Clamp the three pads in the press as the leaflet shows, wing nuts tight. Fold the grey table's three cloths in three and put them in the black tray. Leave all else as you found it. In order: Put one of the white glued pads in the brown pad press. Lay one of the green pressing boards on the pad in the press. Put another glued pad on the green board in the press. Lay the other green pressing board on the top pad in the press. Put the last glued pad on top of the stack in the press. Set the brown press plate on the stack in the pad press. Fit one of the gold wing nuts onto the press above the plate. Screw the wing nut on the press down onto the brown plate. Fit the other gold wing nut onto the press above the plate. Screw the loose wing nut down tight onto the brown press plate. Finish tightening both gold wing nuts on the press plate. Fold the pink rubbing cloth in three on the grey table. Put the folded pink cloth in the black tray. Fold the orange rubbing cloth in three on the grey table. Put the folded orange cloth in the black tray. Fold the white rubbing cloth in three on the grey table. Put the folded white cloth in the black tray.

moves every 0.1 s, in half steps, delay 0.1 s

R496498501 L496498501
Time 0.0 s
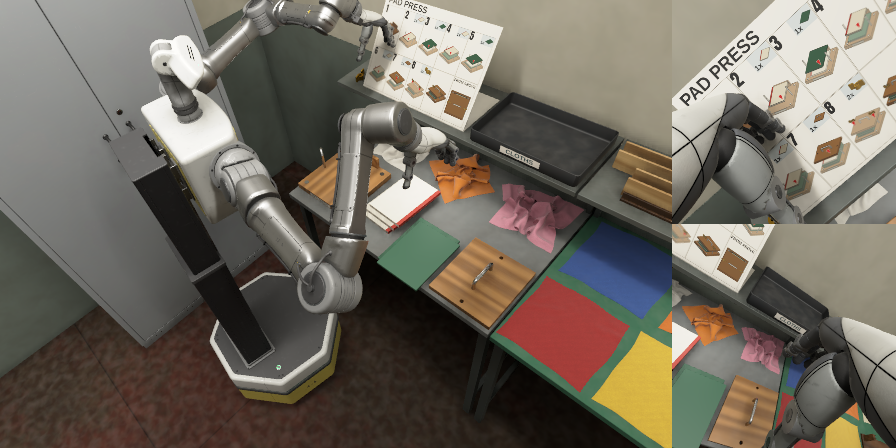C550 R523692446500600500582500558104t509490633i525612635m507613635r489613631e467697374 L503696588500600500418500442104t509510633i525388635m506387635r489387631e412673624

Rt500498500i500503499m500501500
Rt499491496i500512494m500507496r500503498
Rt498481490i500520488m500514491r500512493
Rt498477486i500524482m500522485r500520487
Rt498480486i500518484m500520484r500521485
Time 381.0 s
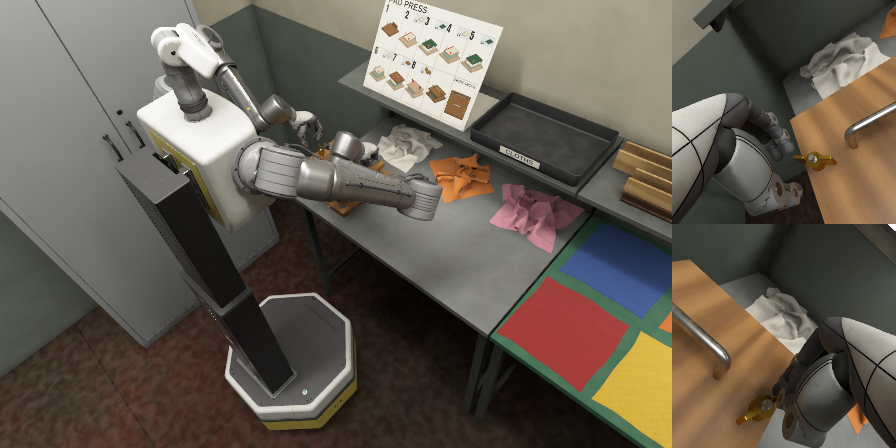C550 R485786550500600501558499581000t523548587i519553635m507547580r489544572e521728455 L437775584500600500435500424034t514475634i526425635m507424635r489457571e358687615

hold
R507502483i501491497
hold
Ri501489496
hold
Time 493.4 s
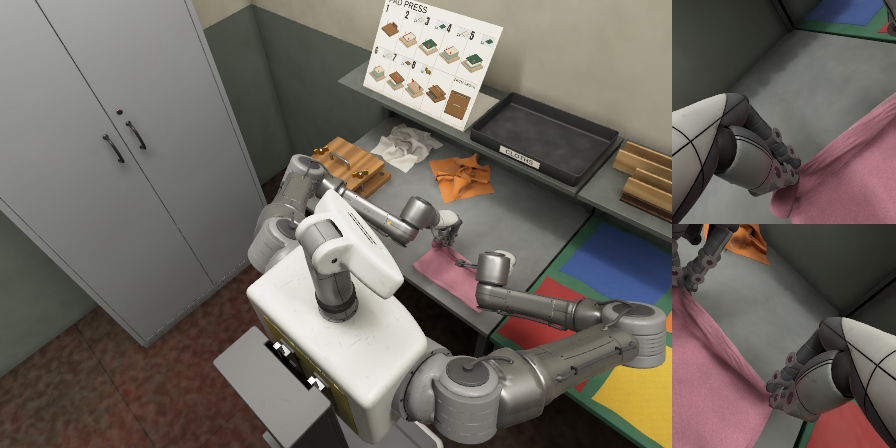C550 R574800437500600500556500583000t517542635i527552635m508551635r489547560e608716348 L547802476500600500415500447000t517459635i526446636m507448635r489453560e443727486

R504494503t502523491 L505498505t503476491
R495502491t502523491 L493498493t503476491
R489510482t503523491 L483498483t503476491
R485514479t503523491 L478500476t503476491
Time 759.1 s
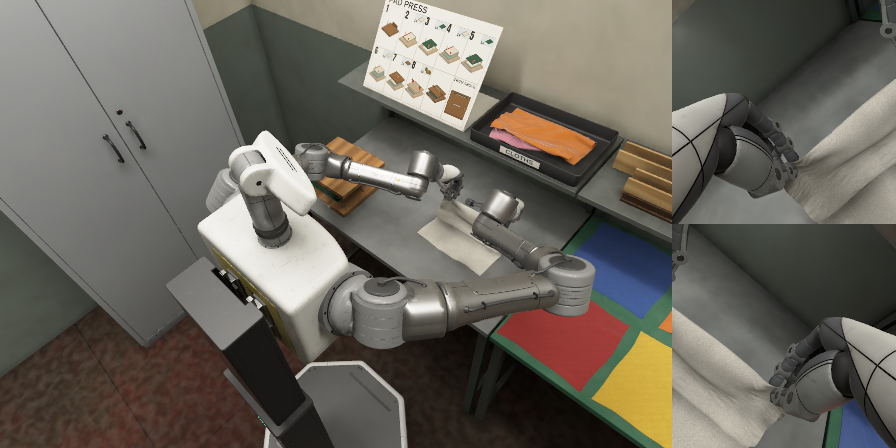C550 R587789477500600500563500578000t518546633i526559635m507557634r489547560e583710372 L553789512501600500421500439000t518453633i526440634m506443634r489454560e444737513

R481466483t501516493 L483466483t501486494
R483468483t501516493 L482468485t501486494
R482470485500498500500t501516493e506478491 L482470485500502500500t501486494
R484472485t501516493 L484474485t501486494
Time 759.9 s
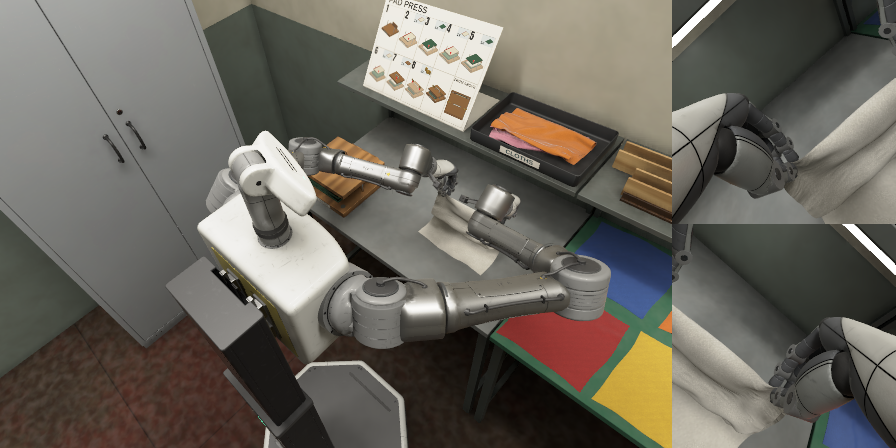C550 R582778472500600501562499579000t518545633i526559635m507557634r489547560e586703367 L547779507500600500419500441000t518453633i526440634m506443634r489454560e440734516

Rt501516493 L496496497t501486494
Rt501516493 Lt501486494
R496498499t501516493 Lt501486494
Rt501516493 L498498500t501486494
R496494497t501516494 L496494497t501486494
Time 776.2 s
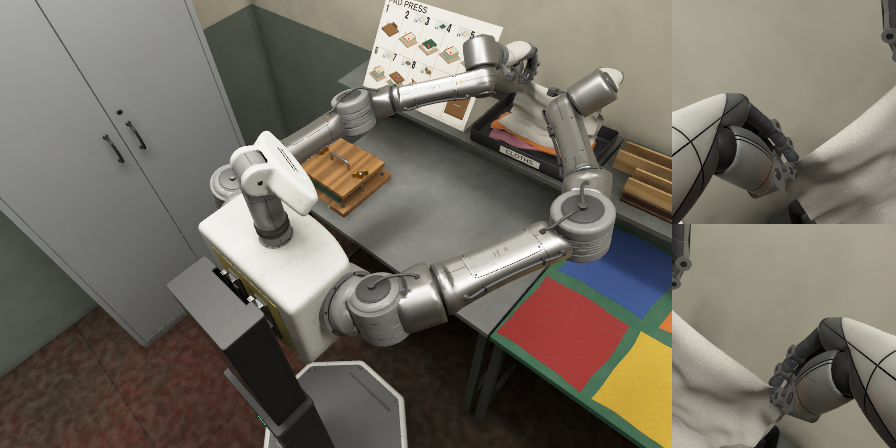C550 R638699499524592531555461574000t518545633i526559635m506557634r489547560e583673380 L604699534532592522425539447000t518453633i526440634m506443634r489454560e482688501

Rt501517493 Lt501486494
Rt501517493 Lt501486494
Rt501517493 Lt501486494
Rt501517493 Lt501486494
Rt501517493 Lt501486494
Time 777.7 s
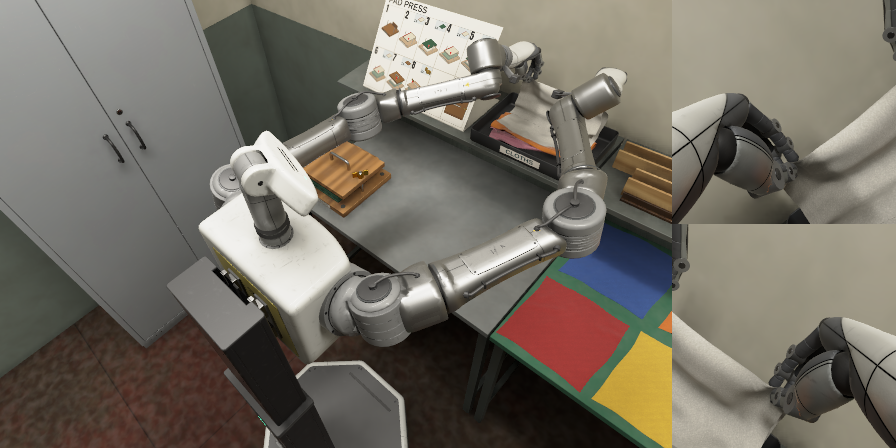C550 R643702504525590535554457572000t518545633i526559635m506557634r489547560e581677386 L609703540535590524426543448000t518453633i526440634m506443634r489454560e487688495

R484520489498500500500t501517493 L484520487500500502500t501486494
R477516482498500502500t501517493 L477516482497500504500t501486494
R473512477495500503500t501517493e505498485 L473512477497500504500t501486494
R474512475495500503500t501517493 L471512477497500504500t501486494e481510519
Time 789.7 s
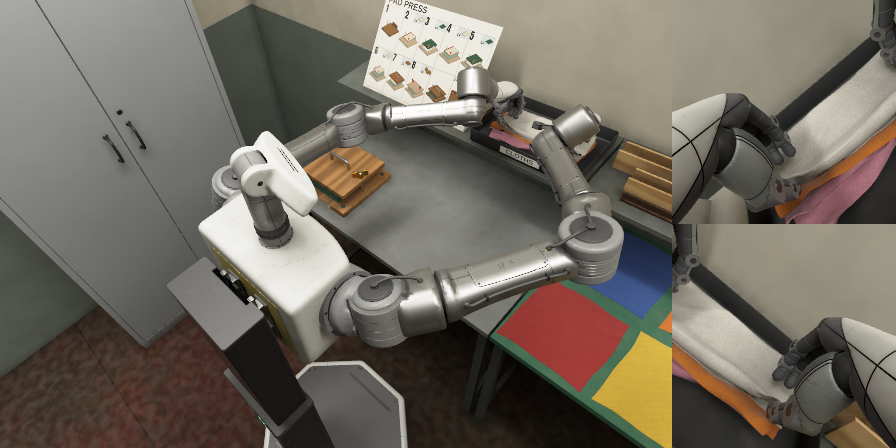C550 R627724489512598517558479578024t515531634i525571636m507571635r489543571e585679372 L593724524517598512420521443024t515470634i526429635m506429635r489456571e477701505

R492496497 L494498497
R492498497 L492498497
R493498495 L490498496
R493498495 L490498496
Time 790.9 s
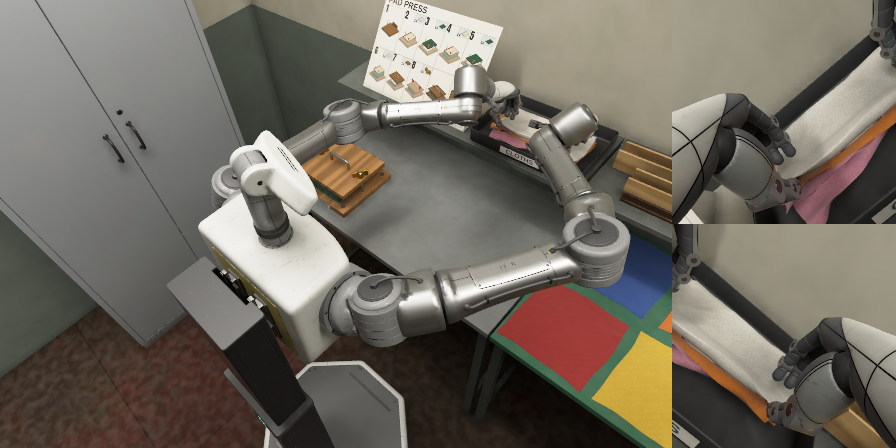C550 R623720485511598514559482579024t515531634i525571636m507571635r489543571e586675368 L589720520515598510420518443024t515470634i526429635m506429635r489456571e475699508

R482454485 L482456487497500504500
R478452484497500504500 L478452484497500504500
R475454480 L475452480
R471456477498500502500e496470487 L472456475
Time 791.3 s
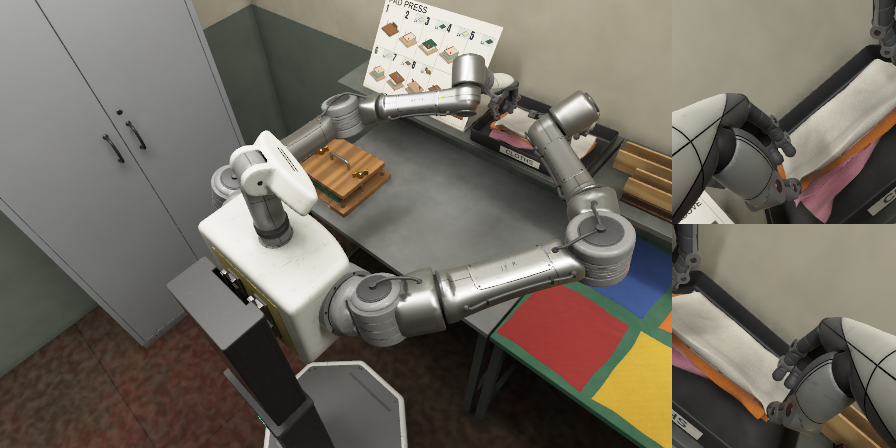C550 R619711481509599513559484579024t515531634i525571636m507571635r489543571e585670365 L586711516512599509419515443024t515470634i526429635m506429635r489456571e474694509

R468462472 L468462472498500502500
R467468470496500501500 L466470472
R465478470 L467478470497500504500
R465482470 L465482470e492488509
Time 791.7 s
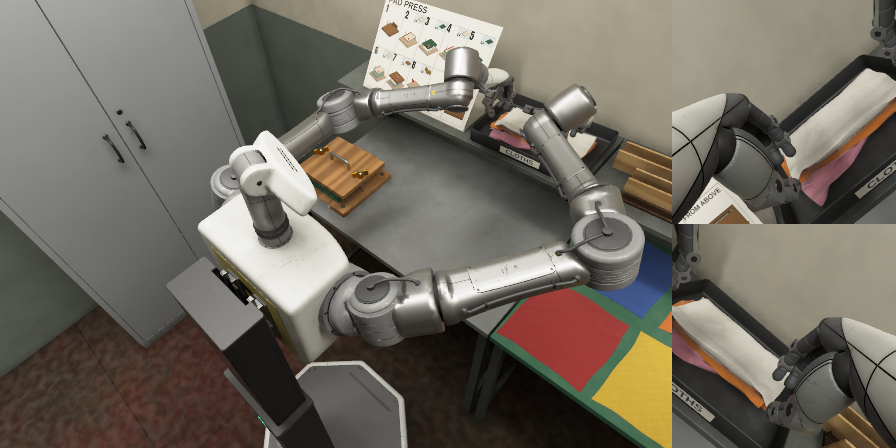C550 R614705476509599511559486579024t515531634i525571636m507571635r489543571e585666361 L580705511512599508419514442024t515470634i526429635m506429635r489456571e472692510

R465486470497500504500 L465486470497500504500e490492509
R465488470495500503500 L465488470497502504500
R466488472 L467492470497500504500
R468492472496500501500 L468492472497500504500
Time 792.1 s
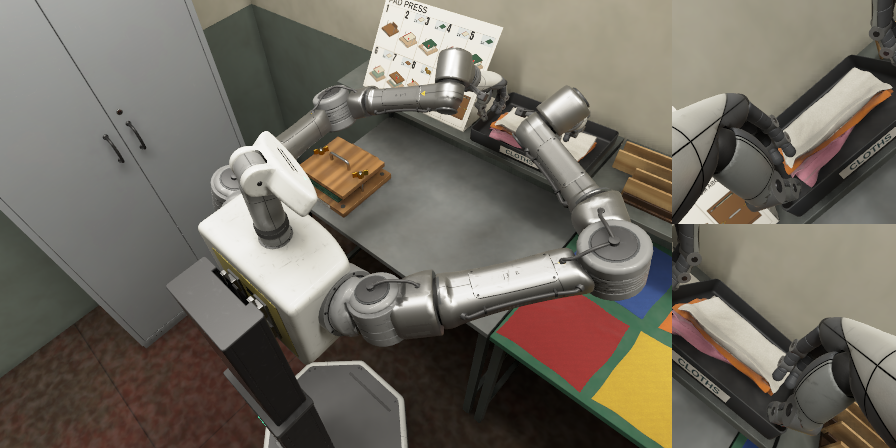C550 R607702469507599509560488579024t515531634i525571636m507571635r489543571e584663354 L573703504510599507419512443024t515470634i526430635m506429635r489456571e469691513

R472494475 L470494475497500504500
R473496477497500504500 L473496477497500504500
R475498480 L475496480
R479498482498500502500 L479496482
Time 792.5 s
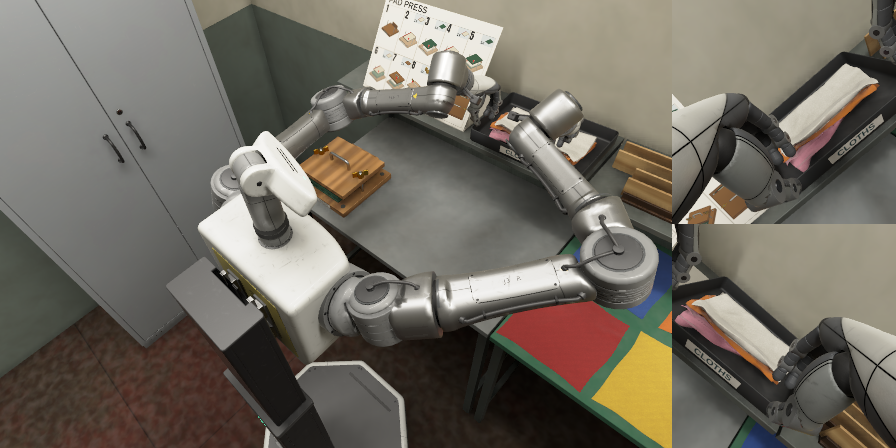C550 R602702464506599508560490579024t515531634i525571636m507571635r489543571e584662350 L568702499508600505419510442024t515470634i526429635m506429635r489456571e468692514

R486498489 L486498489500500502500
hold
hold
hold
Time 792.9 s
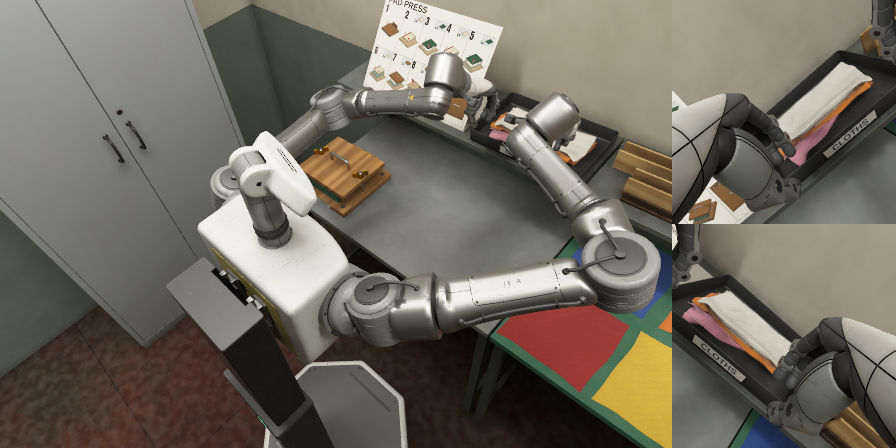C550 R600702462506600507560491580024t515531634i525571636m507571635r489543571e584662348 L566702498507600505419509442024t515470634i526429635m506429635r489456571e468692514

hold
R491496492500498500500t500498500i500501500m500501500 L487496496t500502500i500498500m500498500
R485496483498498502500t499495500i500505500m500505500e497492491 L477496490498502502500t499505500i500494500m500494500
R482496475t499492500i500508500m500508500 L470498487t499508500i500491500m500491500
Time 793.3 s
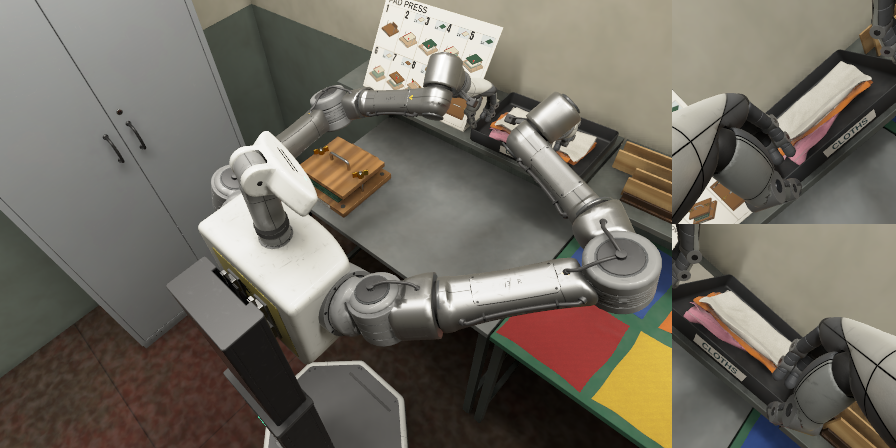C550 R599702461505600507559492580028t515529634i525573636m507573635r489543571e584661347 L565702497507600505419508443028t515472634i526427635m506427635r489456571e467692515

R480496472t498490500i500510500m500510500 L468498486t498510500i500489500m500489500
R478498472498498502500t498489500i500511500m500511500 L465498488500502502500t498511500i500489500m500489500
R481498470498496502500t498489500i500511500m500511500 L464498488t498511500i500489500m500489500
R481498470498496502500t498489500i500511500m500511500 L464498488498504502500t498511500i500489500m500489500
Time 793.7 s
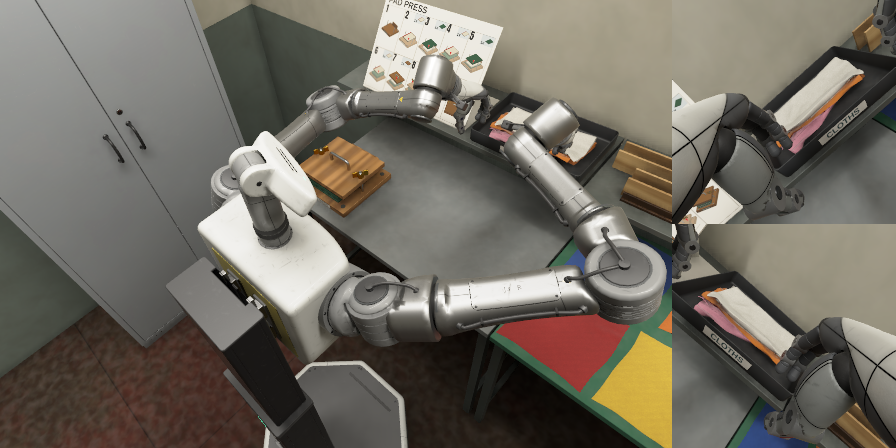C550 R596702455504600506558493581054t513516634i525586636m507586635r489543571e583660341 L558702494506600504418507444055t513485634i526413635m507413635r489456571e464694517

R481498468498498502500t498489500i500511500m500511500 L464498488497504504500t498511499i500489500m500489500
R479498468498498502500t498489500i500511500m500511500 L462498487t498511499i500489500m500489500e480496513
R481498468498498502500t498489500i500511500m500511500 L462498487497502504500t498511500i500489500m500489500e475486516
R481500470498498502500t498489500i500510500m500511500 L461500489t498511500i500490500m500489500e470474519
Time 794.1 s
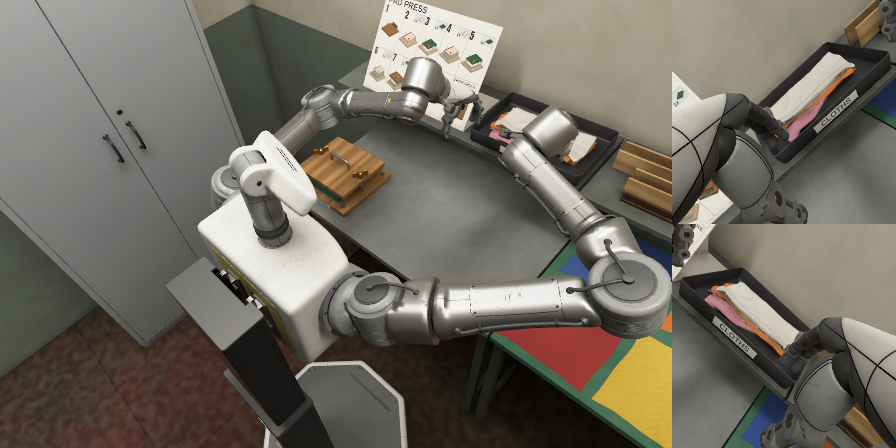C550 R593702448503600505557494582082t511502634i525600636m507600636r489543571e582659335 L551702491505600503416505445083t511498634i526399636m507399635r489456571e460693519

R483502471496498501500t499491500i500508500m500509500 L463502492497502504500t499508500i500493500
R485502471496496501500 L463502494i500496500
R485502471 L463502492498504502500e475490514
R485504471498498502500 L463504494499504504500e469476517
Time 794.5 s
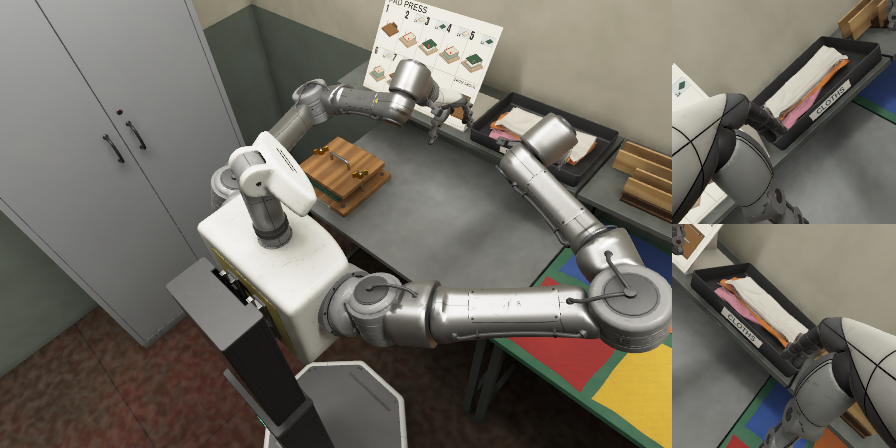C550 R590703442502600503555496583099t509493634i525609636m507609636r489543571e580659329 L544703490503600502416504447099t509506634i526391635m507392635r489456571e454690523

R483504471497498504500 L463504494497504504500e469480517
R484506473497496504500 L465506494
R488506476 L468506495498502502500
R490506478498498500500 L472506497
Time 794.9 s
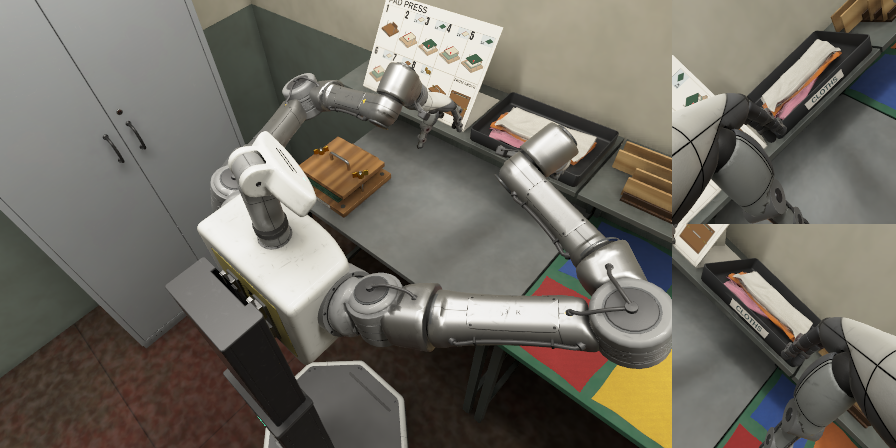C550 R587704436501600502554498584099t509493634i525609636m507609636r489543571e578659324 L537704488502600501414502448099t509506634i526391636m507392635r489456571e448688525

R491504480498498500500 L474506498500502502500
R490504484498498502500 L476504498499502504500
R492502487 L480502499
L488500500
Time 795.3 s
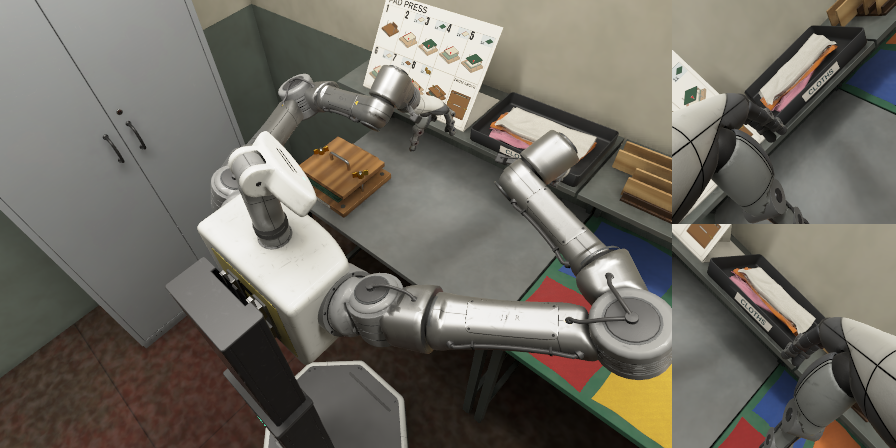C550 R586705433500600501553499585099t509493634i525609636m507609636r489543571e578659321 L533705488500600500414500449099t509506634i526391636m507392635r489456571e446689526

hold
R496498499 L496498499
hold
hold
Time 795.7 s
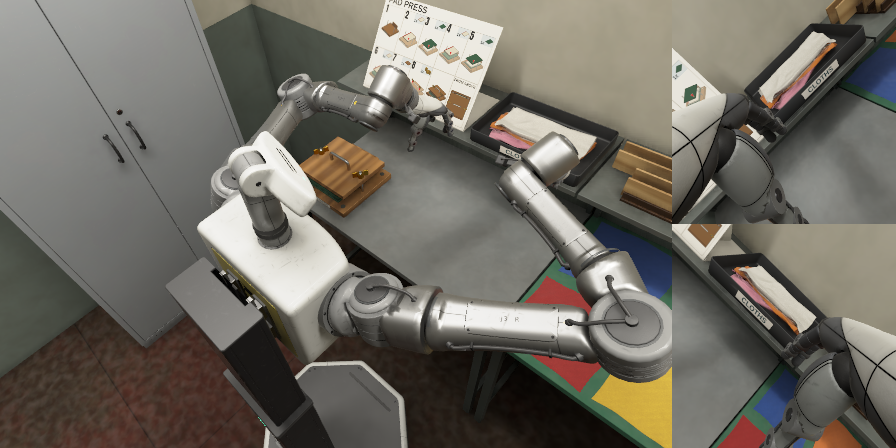C550 R586705432500600500553500585099t509493634i525609636m507609636r489543571e577659320 L532706488500600500414500449099t509506634i526391636m507392635r489456571e445689527

hold
hold
hold
hold
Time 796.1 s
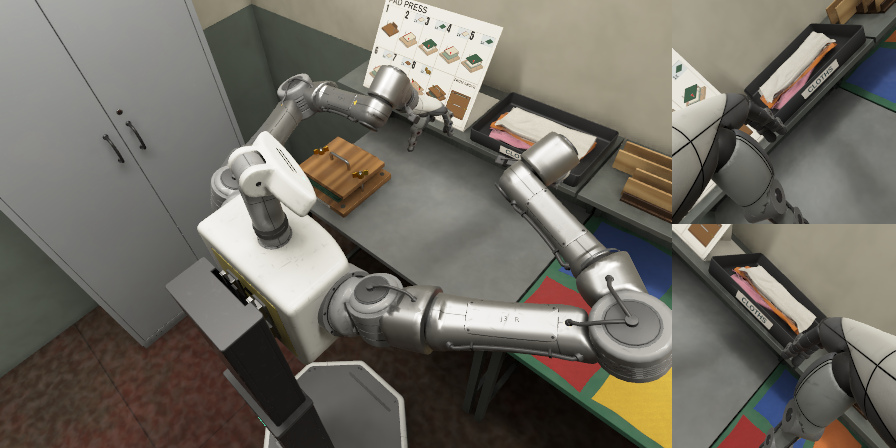C550 R586705432500600500553500585099t509493634i525609636m507609636r489543571e577659320 L532706488500600500414500449099t509506634i526391636m507392635r489456571e445689527

done
